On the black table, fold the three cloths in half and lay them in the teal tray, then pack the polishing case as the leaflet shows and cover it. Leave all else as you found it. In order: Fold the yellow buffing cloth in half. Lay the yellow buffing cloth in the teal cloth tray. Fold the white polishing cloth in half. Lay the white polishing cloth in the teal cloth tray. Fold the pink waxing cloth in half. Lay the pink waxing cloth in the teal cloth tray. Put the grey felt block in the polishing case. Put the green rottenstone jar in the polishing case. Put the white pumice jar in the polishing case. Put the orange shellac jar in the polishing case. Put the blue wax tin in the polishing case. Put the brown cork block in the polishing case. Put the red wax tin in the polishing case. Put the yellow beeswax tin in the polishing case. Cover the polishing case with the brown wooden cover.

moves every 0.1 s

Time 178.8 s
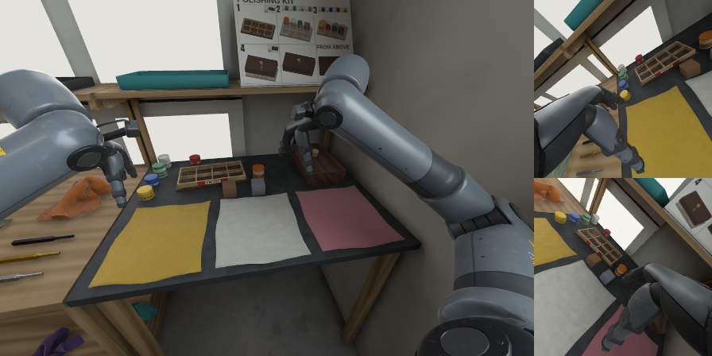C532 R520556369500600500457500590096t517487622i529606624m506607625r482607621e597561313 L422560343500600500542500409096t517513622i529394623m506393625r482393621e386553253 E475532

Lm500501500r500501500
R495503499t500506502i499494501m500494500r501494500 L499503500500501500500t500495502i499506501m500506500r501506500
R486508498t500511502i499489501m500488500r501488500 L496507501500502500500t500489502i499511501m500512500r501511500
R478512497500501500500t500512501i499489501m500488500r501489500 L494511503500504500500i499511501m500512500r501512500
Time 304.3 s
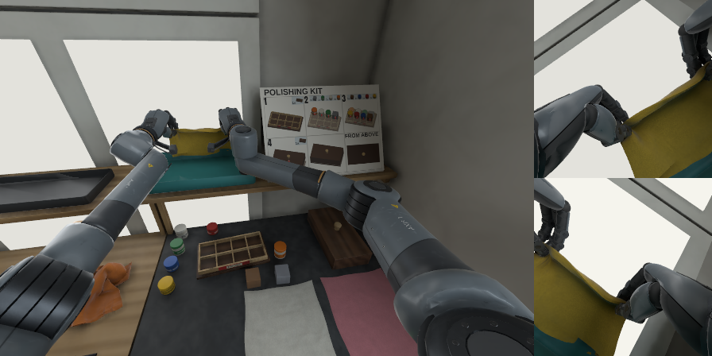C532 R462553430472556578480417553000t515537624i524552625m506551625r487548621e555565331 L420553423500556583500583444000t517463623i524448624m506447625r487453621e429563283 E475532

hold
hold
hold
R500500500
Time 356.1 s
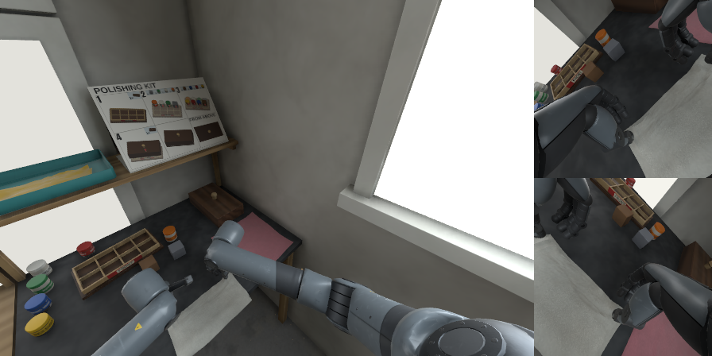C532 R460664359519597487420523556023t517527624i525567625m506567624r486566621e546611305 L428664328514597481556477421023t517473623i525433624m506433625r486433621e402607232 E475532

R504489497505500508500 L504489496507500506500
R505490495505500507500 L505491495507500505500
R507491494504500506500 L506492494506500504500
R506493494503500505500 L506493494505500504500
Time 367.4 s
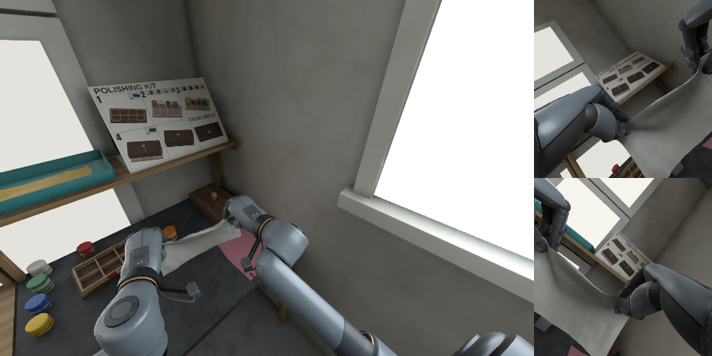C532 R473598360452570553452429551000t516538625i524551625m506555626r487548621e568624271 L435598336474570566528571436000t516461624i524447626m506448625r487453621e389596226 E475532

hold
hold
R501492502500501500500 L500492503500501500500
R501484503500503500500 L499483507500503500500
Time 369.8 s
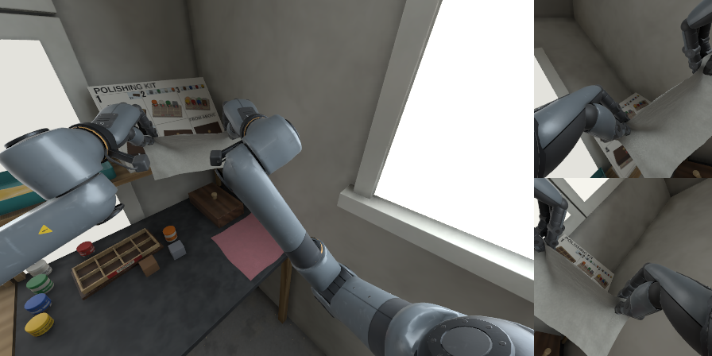C532 R478538372470564570474423559000t516538625i524551625m506555626r487548621e539605310 L434538362495565576504576435000t516461624i524448625m506448625r487453621e384565247 E475532

hold
hold
hold
L500500500
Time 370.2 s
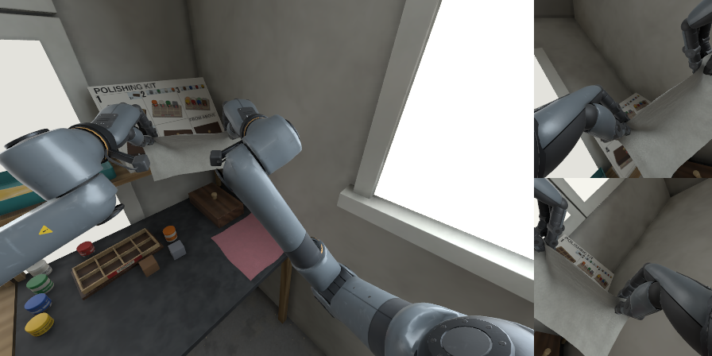C532 R478538372470564570474423558000t516538625i524551625m506555626r487548621e539605310 L434538362495565576504576435000t516461624i524448625m506448625r487453621e384565247 E475532

B505500507
B513500519
R498501501 L498500501 B523501535
R494502503499500500500 L495502503500500500500 B532501549
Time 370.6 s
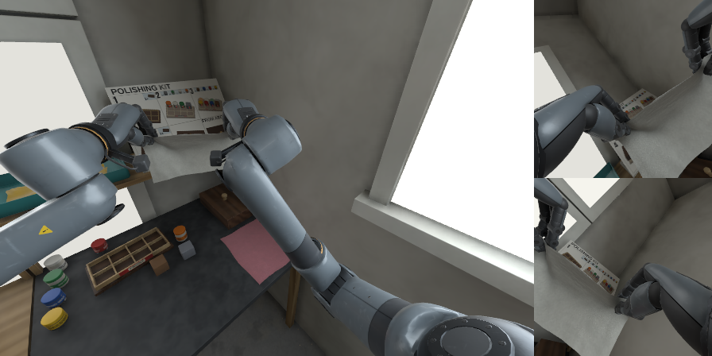C532 R478538372469564571474423558000t516538625i524551625m506555626r487548621e541606309 L434537362495564576504576436000t516461624i524448625m506448625r487453621e384565248 E475532

L493503503 B541502559
B547503567
B550503573
B551504574
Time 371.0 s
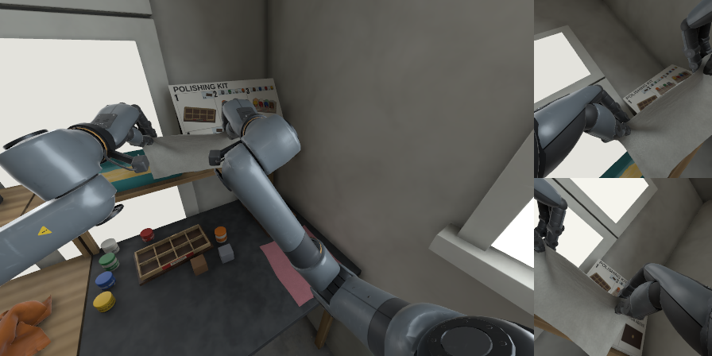C532 R478538372469564570474424559000t516538625i524551625m506555626r487548621e542605307 L433538362495564576504576436000t516461624i524448625m506448625r487453621e386565247 E475532

R499499498 L499499498 B550504572
B547503568
B542503559
B536502550
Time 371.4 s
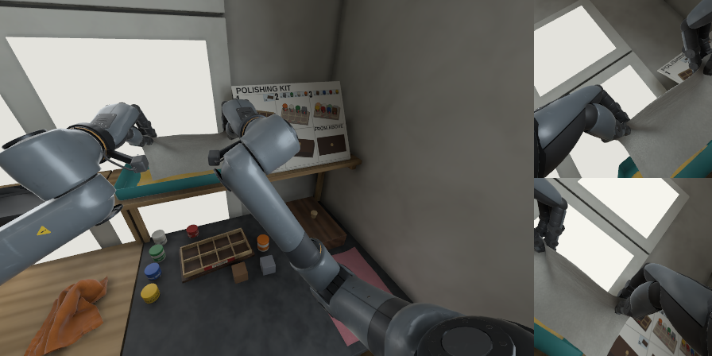C532 R478538372470565570474424559000t516538625i524551625m506555626r487548621e542605307 L433538361495565576504576436000t516460624i524448625m506448625r487453621e386565246 E475532

R503499498 B528502539
L503498497 B518501524
R504498497 L504498497 B508501510
R506498497 L505498498
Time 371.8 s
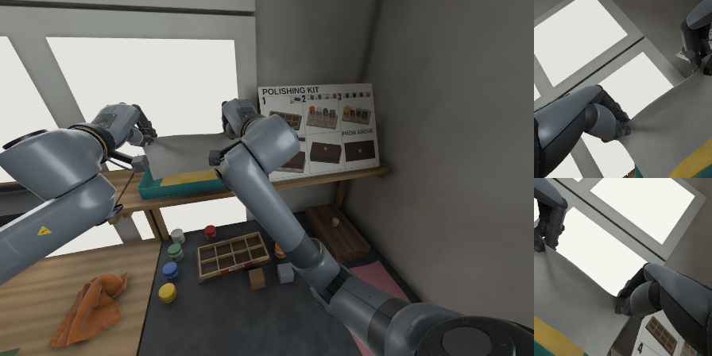C532 R478538372470565570474424559000t516538625i524551625m506555626r487548621e540605310 L434538361495565576504576436000t516460624i524448625m506448625r487453621e385565246 E475532

hold
hold
hold
L497501501
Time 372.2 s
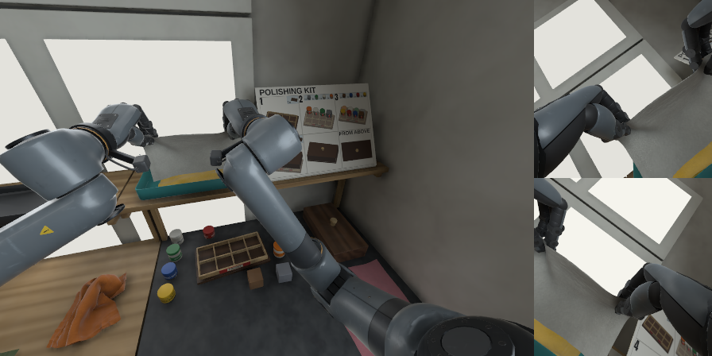C532 R478538372469564570474423559000t516538625i524551625m506555626r487548621e539605310 L434538362495564576504576436000t516460624i524448625m506448625r487453621e384565247 E475532

hold
hold
hold
hold
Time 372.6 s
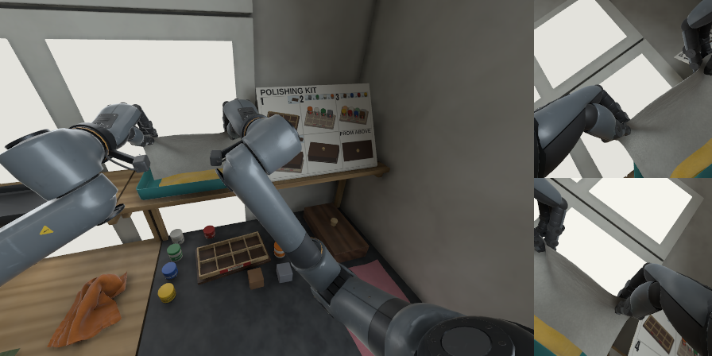C532 R478538372469564570474423559000t516538625i524551625m506555626r487548621e539605310 L434538362495564576504577436000t516460624i524448625m506448625r487453621e384565247 E475532

B500500500
hold
hold
hold
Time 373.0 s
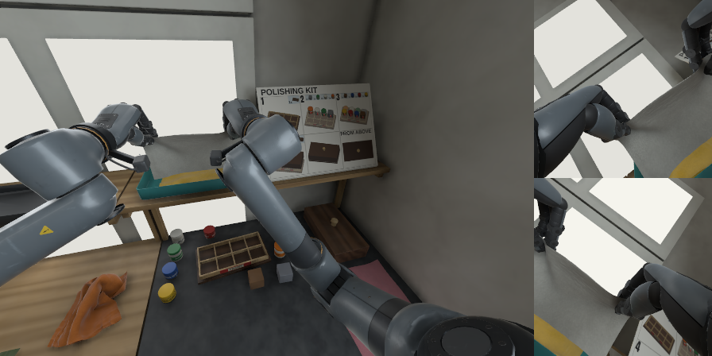C532 R478538372469564570474423559000t516538625i524551625m506555626r487548621e539605310 L434538362495564576504576436000t516460624i524448625m506448625r487453621e384565247 E475532

hold
hold
hold
hold
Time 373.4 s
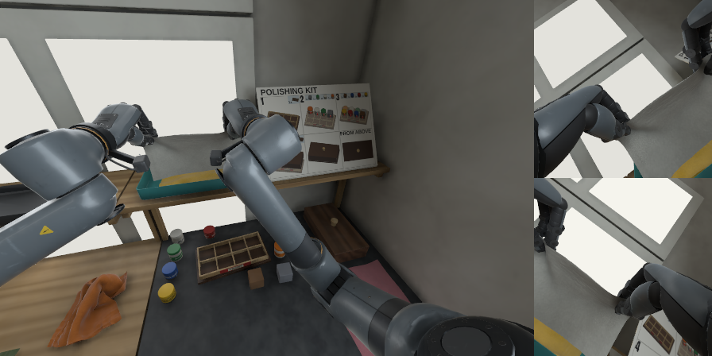C532 R478538372469564570474423559000t516538625i524551625m506555626r487548621e539605310 L434538362495564576504576436000t516460624i524448625m506448625r487453621e384565247 E475532

hold
hold
hold
hold
